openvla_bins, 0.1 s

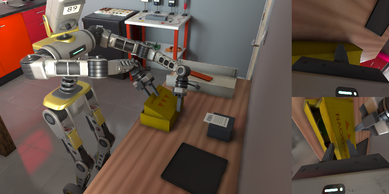R 45 -9 1272, 59 78 21, 69 -35 -64, 40. L 179 67 1247, -11 99 12, -38 7 -92, 0. Base. Camera 841, -2 -82 -57

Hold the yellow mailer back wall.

126 130 130 130 125 132 115 128 128 128 128 128 128 0 128 128 128
